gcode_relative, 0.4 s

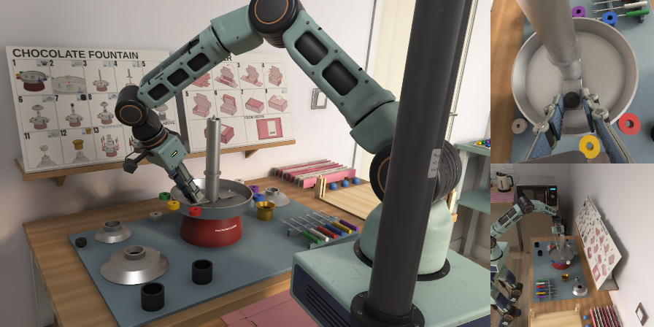R 528 198 982, 19 -53 -83, -94 -35 0, 29. Base. Camera -390 497 1358, 86 -42 -29, -42 -90 5

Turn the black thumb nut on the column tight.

G91 G1 X-7.5 Y9.6 Z-0.2
